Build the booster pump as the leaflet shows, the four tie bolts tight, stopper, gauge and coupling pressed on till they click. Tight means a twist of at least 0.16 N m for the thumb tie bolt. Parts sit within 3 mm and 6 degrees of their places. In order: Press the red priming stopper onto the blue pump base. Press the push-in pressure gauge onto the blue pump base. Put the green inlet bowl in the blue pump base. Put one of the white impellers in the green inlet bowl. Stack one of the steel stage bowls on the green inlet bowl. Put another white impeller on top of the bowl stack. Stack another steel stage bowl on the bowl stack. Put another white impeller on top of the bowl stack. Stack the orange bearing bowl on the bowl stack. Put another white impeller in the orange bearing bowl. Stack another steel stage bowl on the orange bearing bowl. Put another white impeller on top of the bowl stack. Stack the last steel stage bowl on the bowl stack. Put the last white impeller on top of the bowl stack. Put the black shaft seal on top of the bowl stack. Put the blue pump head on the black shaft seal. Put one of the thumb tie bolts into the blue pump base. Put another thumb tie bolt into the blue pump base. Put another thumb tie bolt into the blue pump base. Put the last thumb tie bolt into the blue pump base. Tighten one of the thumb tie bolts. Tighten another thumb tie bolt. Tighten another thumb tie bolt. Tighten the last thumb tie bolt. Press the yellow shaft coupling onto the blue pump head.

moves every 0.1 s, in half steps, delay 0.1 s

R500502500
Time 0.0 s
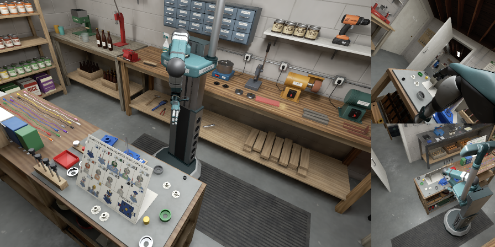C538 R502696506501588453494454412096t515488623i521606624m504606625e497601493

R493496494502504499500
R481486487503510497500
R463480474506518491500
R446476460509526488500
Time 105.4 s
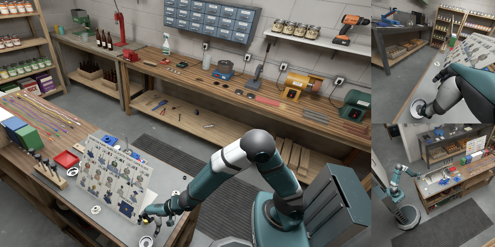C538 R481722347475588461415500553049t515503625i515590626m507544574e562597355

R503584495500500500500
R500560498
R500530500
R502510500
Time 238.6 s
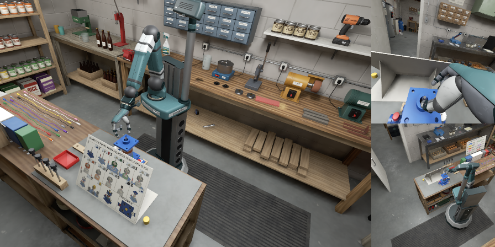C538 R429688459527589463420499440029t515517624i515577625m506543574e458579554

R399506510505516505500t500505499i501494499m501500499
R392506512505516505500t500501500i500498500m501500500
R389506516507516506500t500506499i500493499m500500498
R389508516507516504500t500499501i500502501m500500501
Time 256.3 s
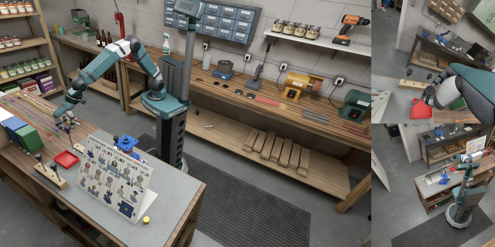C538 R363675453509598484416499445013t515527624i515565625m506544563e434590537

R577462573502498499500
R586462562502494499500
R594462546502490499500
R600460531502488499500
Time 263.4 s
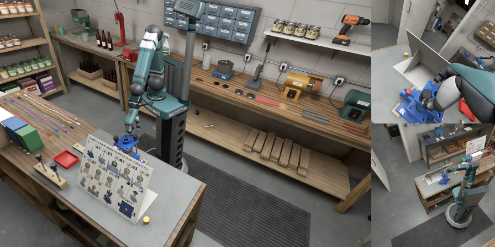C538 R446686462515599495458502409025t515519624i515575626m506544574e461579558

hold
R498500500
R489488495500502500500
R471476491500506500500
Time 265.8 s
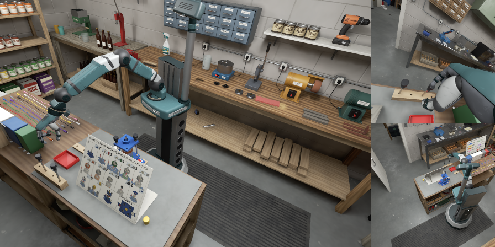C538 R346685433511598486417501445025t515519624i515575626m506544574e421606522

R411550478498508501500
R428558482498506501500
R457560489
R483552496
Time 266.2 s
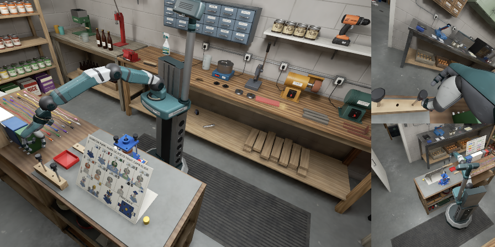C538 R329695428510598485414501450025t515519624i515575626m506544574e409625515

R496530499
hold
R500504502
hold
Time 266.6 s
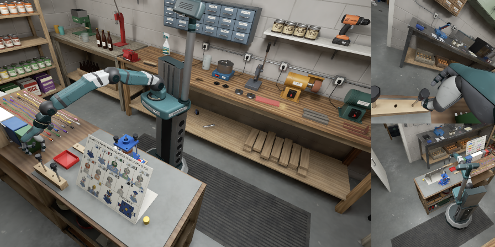C538 R328701428510598484414500450025t515519624i515575626m506544574e407630514

R500504500
R501514496
R501528494
R501532494
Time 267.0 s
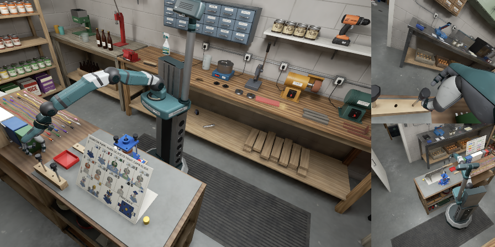C538 R328702428510598484414500450025t515519624i515575626m506544574e407630514

R501528494500498500500
R503518497
hold
hold
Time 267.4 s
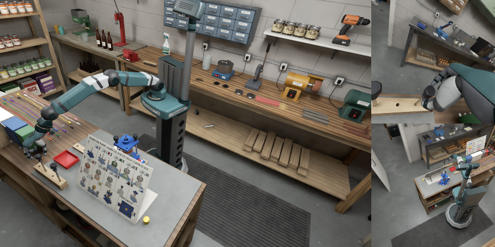C538 R328707427510598484414500449025t515519624i515575626m506544574e407633513

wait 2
Rt500505500i500494500
hold
Rt500505500i500494500
Rt500504500i500494500
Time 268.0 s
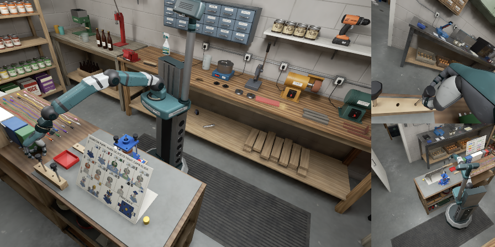C538 R328707427510598484414500449019t515523624i516570626m506544574e407633513

Rt500504500i500494500
Rt500504500i500494500
Rt500501500i500497499
Rt500505499i500494498m500500499
Rt500510498i501490497m500500497
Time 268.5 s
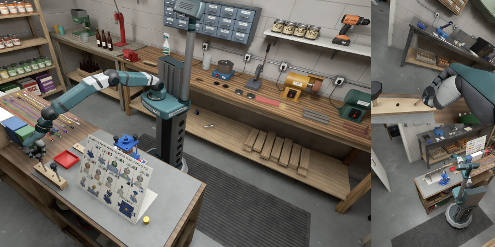C538 R328707427510598484414500449014t515525625i515565626m506544574e407633513

Rt500511497
R500498502t501512497i502489497m500500497
R500478502m500500497
R500456500m500500497
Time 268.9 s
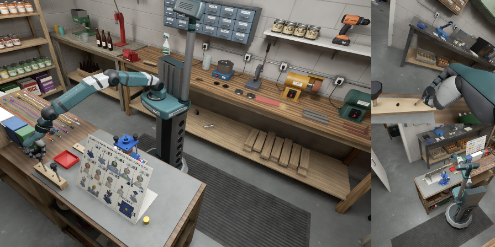C538 R328707427510598484414500449013t515526624i515564625m507544571e407633513

R500438500t501508498i501492498m500500497
R502428500t500507498i500493498m500500497
R516424504500498500500i501492498m500500497
R535424507t500509498i501491498m500500497
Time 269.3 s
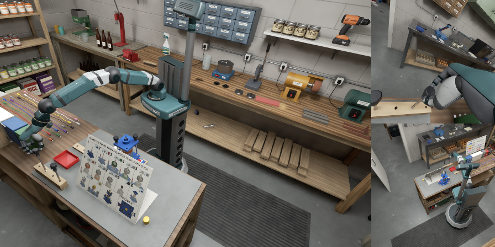C538 R328695427509598484414500449013t515526624i515564625m507544567e408628514

R558424508500494500500t501511498i502490498m500500497
R574426510500492500500t501512498i502489497m500501498
R579428513500492500500m500501498
R581428514500492498500
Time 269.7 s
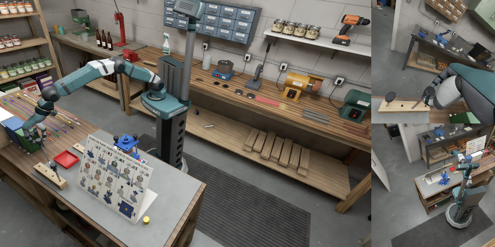C538 R339678428509598484416499446013t515527624i516565626m507544564e416613519

R582428512502492499500t501511497
R582428512502492499500
R583430512500492498500
R585430513500490498500
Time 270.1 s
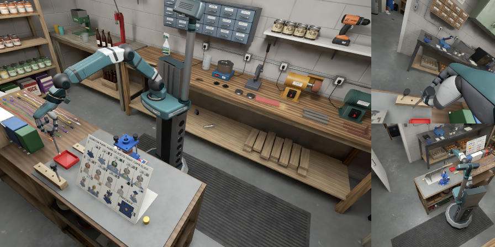C538 R356663432510598485419499441013t515527624i516564626m507545563e428598526

R588434511502490499500
R590436512500488498500
R592442512500488500500
R596444513500488500500
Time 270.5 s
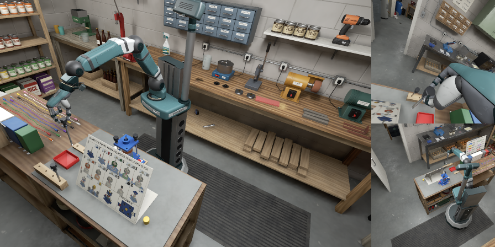C538 R374648435512598485424499435013t515527624i516564626m507545563e439589535

R598450514502486499500
R602454513502486499500
R604462511500484498500
R606466514500484498500
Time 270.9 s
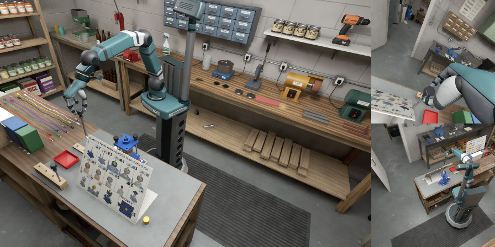C538 R394637438513598487430499428013t515527624i516564626m507545563e449582545

R608472514500482498500
R610482515500480498500
R610500513500480498500
R606522512500480498500
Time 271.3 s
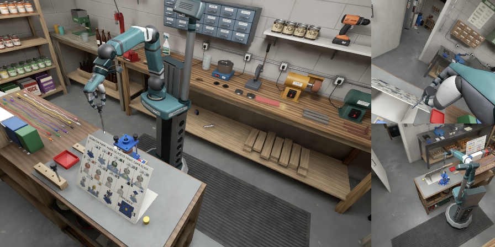C538 R416631442514598488440499420013t515527624i516564626m507545563e458579555

R588556510502482499500
R566582506500486498500
R541598502
R522598501500496498500
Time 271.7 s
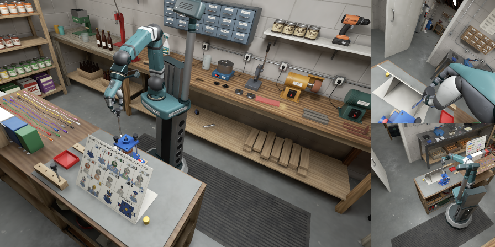C538 R433641445515598490450499413013t515527624i516564626m507545563e461578561

R510582500
R504558499
R500530500
R500512502
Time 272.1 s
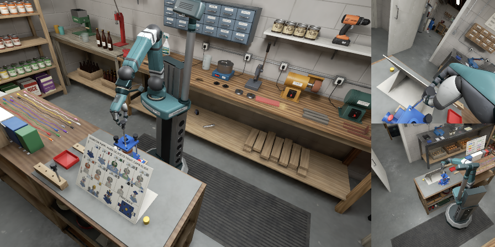C538 R436657445516598491451500413013t515527624i516564626m507545563e460579557

hold
R500500500
hold
Rt502511498i501489497
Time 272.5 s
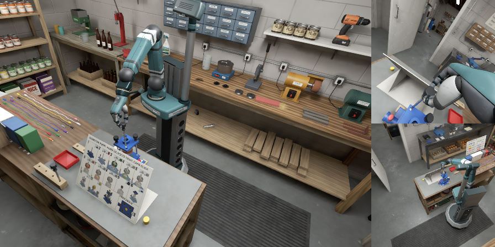C538 R436659445516598491451500413013t515527624i516564626m507545563e460579557

R501504502
R503506503
R503510503
R502512500
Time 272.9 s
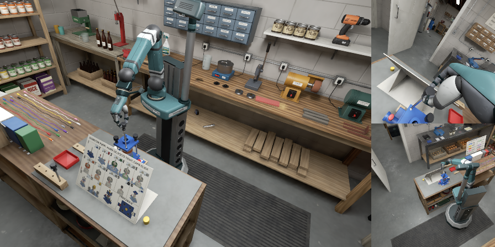C538 R437659445516598491451500413013t516526625i515564626m507545563e460579557

R502514500
R500514500
R500510500
hold
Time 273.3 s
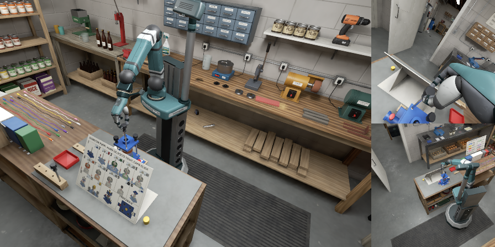C538 R437662445516598491452500413013t516526625i515564626m507545563e460579557

hold
hold
R500522502
R500544500
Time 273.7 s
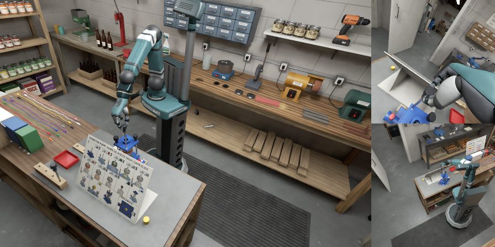C538 R437662445516598491452500413013t516526625i515564626m507545563e460579556

R500564500
R500574500
R500578500
R500578500t500512497
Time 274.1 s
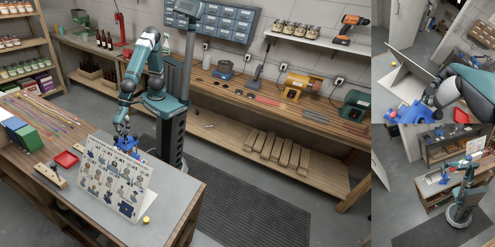C538 R437676445517598491452500412013t516526625i515564626m507545563e459580551

R500570500
R500558502
R500538502
R498524501
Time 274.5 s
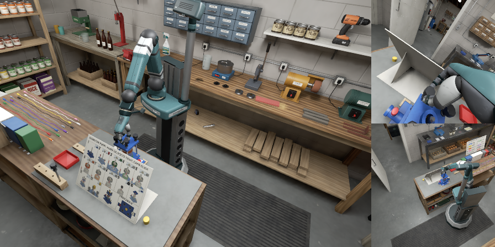C538 R437689446517598491452500412013t516527625i515564626m507545563e457582543

R500514500
R500512500
hold
hold
